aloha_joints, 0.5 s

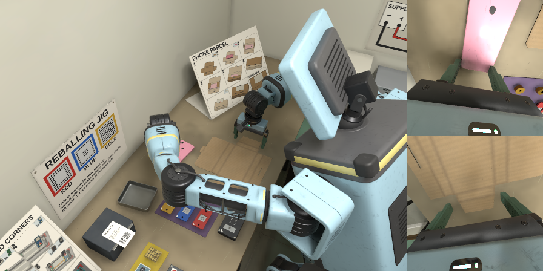R joints 118 18 -96 100 88 -84 -29, 467 -31 36, 0 0 -100, 94 35 0, 110. L joints 117 37 -98 69 93 -82 -46, 622 289 19, -2 -1 -100, -98 -21 2, 64. Torso joints 375. Base. Camera -82 732 1017, 51 -47 -72, -67 -74 0
[2.048, 0.641, -1.704, 1.204, 1.616, -1.430, -0.798, 0.58, 2.061, 0.321, -1.672, 1.746, 1.529, -1.469, -0.497, 1.00, 0.375, 0.000, 0.000, 0.000]

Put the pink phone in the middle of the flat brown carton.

[2.062, 0.633, -1.694, 1.223, 1.603, -1.443, -0.769, 0.85, 2.062, 0.322, -1.671, 1.746, 1.529, -1.469, -0.499, 1.00, 0.375, 0.000, 0.000, 0.000]
